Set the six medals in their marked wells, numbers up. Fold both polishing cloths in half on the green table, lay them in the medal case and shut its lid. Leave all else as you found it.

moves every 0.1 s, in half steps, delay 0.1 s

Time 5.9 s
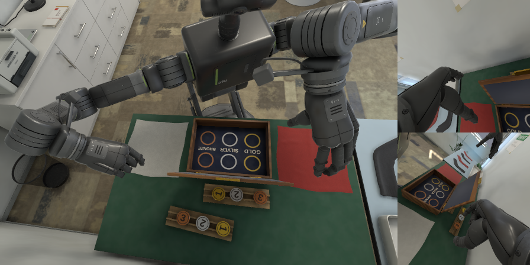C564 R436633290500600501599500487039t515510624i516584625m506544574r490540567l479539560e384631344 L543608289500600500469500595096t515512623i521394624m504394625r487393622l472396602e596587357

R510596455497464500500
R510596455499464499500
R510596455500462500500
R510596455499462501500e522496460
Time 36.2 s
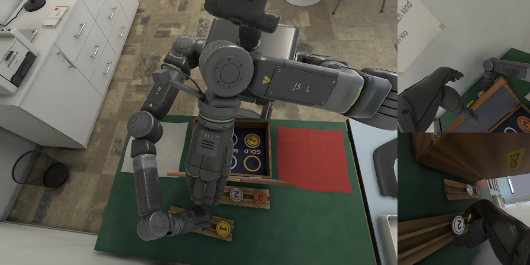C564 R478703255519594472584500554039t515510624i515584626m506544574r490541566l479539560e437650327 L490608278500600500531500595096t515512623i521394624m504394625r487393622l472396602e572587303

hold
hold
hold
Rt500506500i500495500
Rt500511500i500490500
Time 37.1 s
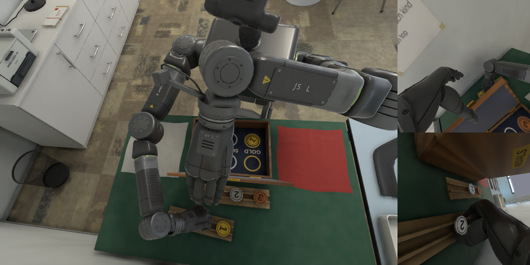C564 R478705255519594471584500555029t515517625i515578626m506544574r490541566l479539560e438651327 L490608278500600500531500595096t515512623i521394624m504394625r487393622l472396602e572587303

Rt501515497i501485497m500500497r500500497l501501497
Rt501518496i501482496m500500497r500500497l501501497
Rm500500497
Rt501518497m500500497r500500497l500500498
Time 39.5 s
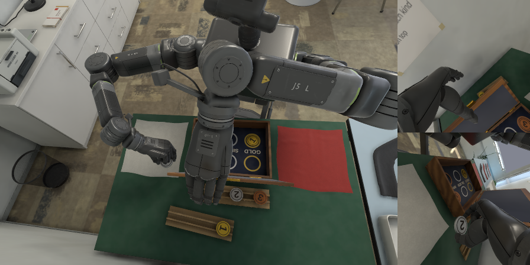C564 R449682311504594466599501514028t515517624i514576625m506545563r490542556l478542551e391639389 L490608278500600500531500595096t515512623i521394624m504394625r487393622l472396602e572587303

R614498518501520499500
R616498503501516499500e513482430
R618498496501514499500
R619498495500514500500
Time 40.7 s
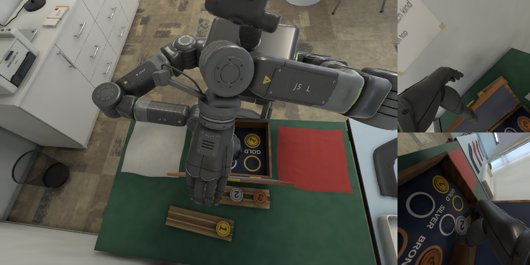C564 R506693313494594466599501485028t515517624i514576625m506545563r490543556l478542551e409638348 L490608278500600500531500595096t515512623i521394624m504394625r487393622l472396602e572587303

R500516503
hold
hold
hold
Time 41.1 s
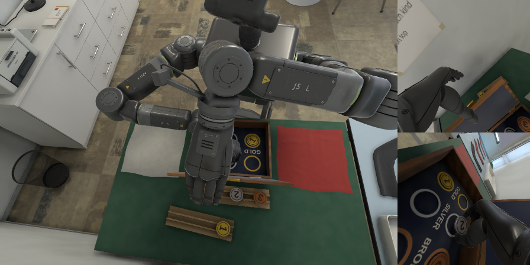C564 R506698313494594466599501485028t515517624i514576625m506545563r490543556l478542551e410642348 L490608278500600500531500595096t515512623i521394624m504394625r487393622l472396602e572587303

R501508501
R504520502
R506524503
R503518503
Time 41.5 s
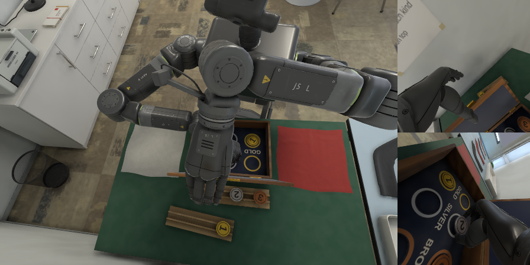C564 R506701313494594466599501485028t515517624i514576625m506545563r490543556l478542551e410644348 L490608278500600500531500595096t515512623i521394624m504394625r487393622l472396602e572587303

R501508501
hold
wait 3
R501498501500502500500
Li499500500m500507500r500502500
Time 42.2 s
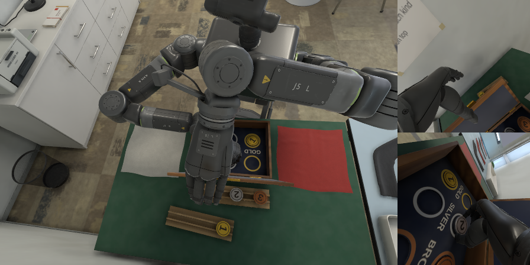C564 R506703313494594466599501485028t515517624i514576625m506545563r490543556l478542551e410646348 L490608278500600500531500595096t515512623i521394624m504394625r487393622l472396602e572587303

Li497500500m500533494r500520501l501508504
Li495500500m501555473r501551487l503537506
Li495500500m502550457r502562457l507561486
Lm502527461r502542447l506553460
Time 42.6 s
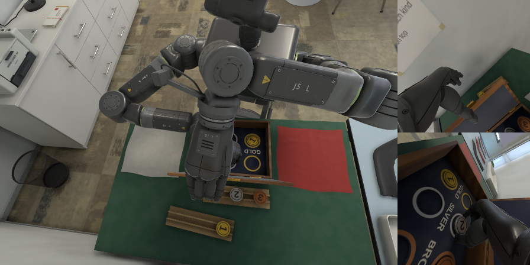C564 R506703313494594466599500484028t515517624i514576625m506545563r490543556l478542551e410646348 L490608278500600500531500595085t515512623i518395624m504429617r488418621l473409608e572587303

Lr502515463l505526456
Lm500502493r501501487l501504474
Lm500501494r500500498l500500492
Ri503484497 Li500502501r500499496l500500495
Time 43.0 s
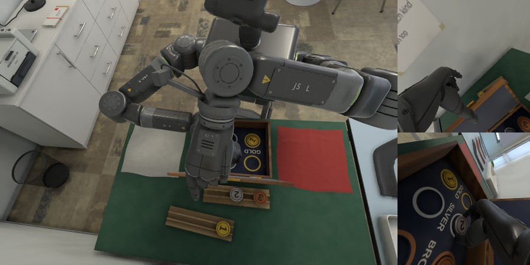C564 R506703313494594466599500484028t515517624i514576625m506545563r490543556l478542551e410646348 L490608278500600500531500595072t515512623i515395624m506456579r490461570l479461565e572587303

Rt500509499i501492499 L516498502501502501500t500494502i500512502m500500497
Rt500499500i499500500 L538500500501504504500t500489501i500517501
R501496501i499501500 L569502498503506506500t500489501i500514500
Rt500498500i500501500 L595502498503508509500t500489500i500510500
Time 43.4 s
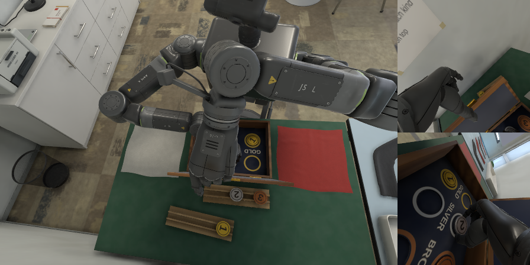C564 R506703313494594466599500484029t515517624i514576625m506545563r490543556l478542551e410646348 L493608278499600501533500595060t515507625i515406626m506456574r490460566l479461560e576588302

Rt500498500i500502500 L612504496505510511500t500489500i500505500e618534490
R501496501t500493500i500507500m500499505r500498503l501498504 L618504496505510511500t500495500i500507500e620540499
R501482501t500494500m500500506r500499503l500499503 L616504497507510510500t501481500i502521498m500500498r500500498l500499498e614546507
R501462501t500496500i501504500m500500506r500498507l501498506 L615506496507510510500t500497500i500499500m501500500r499500500l500499500e610552514
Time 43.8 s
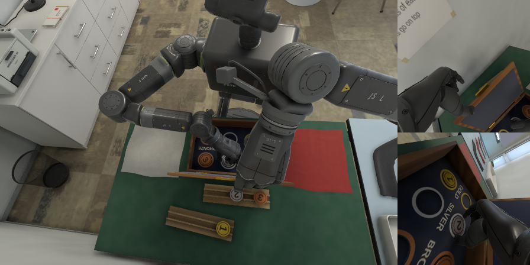C564 R507702313494594466599500484034t515513624i514580625m506545564r490543557l478541551e410646348 L514609277492600504539500592042t515494625i515417625m506456574r490460566l479461560e599595300

R499434501m500500506r500500504l500499503 L615504496507510510500m500500501r500500501
R497410503m500499505r500500504l500500503 L615504496504510510500m500500501r500500501
R486402505501502499500r500500502l500500502e485428522 L616506497504512510500
R467406509506508497500r500500502 L616506497507512510500
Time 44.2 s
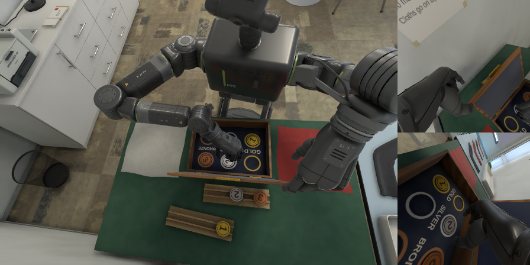C564 R506690313494594466599500484039t515509624i515584625m506544572r490541563l478540557e409637348 L538611276484598508545500589038t515490625i515417625m506456574r490460566l478460560e621607304

R442420514510514496500m500500501 L612508496507512510500
R419436519514518495500r500499501l501500501 L608514494507512510500
R406446520516522493500r500499501 L589532492507512510500
R402448522516522493500r500499501 L568556490508512512500
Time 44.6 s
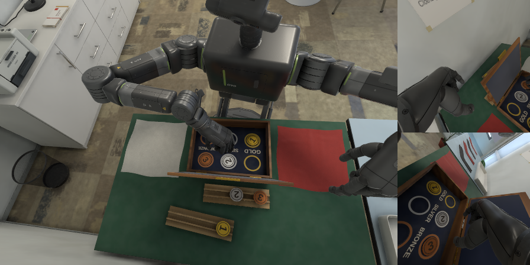C564 R496673316494596472597499475039t515509624i515584625m506544574r490541565l478539558e402628361 L562613274477596514553500585039t515491625i515416625m506456574r490460566l478460560e638619313

R400446520516522493500l500500501 L540580490508512512500e544550546
R400446520517524495500 L513598488510512510500
R400446520517524495500 L493608487508512509500
R402448522516522493500 L485612487508510509500
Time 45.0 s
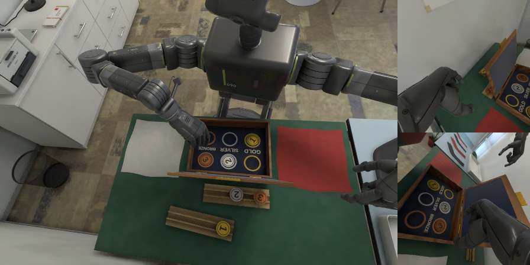C564 R475662320496599484591497460039t515509624i515584625m506544574r490540566l479539559e394628382 L571629272471593522560499580039t515491625i515416625m506456574r490460566l478460560e647630322

R402450522516522493500 L483612485508510509500
R406452520516522496500e494502558 L483610485507510510500
R422460516514518498500e499498542 L485610487507510510500
R442470511511514497500 L486610486508510509500
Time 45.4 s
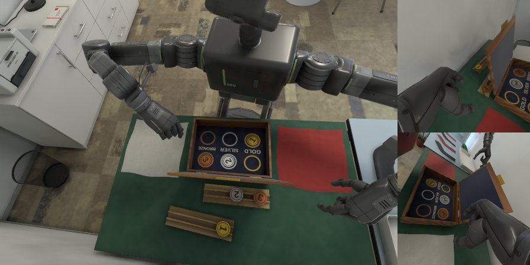C564 R456652325499600495584498445039t515509624i515584625m506544574r490540566l479539560e391630397 L568653269467589531567499574039t515491625i515416625m506456574r490460566l478460560e650636325

R467482506 L482610487508510509500
R486490502503504500500 L475610488507512510500
L462600492507510510500e481512468
R500500500 L441590498507508507500
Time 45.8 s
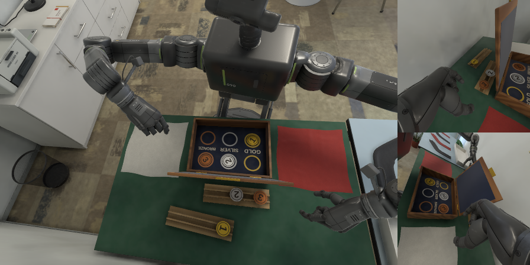C564 R448648327500600500580500440039t515509624i515584625m506544574r490540566l479539560e391630401 L564676266464585539573499569039t515491625i515416625m506456574r490460566l478460560e649641323

L419570505504506504500
L405552513
L403532517500500503500
L410522522
